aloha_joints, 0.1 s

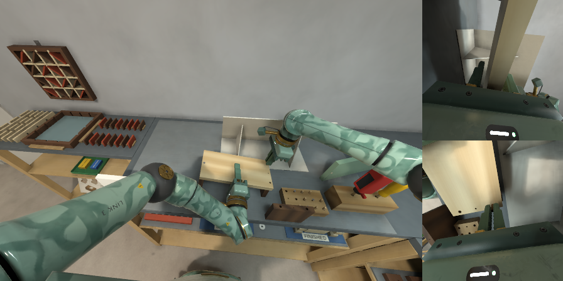R joints 73 38 -82 82 108 -91 -20, 520 -200 124, 0 15 -99, 100 0 0, 6. L joints 64 -13 -133 72 31 -127 -104, 477 -64 109, 100 0 0, 0 -16 99, 36. Torso joints 388. Base. Head 5 46. Camera 129 7 627, 70 6 -72, 8 -100 0
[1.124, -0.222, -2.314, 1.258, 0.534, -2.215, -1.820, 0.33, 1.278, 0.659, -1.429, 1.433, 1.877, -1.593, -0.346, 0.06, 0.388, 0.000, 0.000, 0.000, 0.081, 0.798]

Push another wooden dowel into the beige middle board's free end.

[1.124, -0.222, -2.315, 1.256, 0.534, -2.213, -1.821, 0.33, 1.270, 0.657, -1.427, 1.425, 1.873, -1.584, -0.357, 0.00, 0.388, 0.000, 0.000, 0.000, 0.081, 0.798]
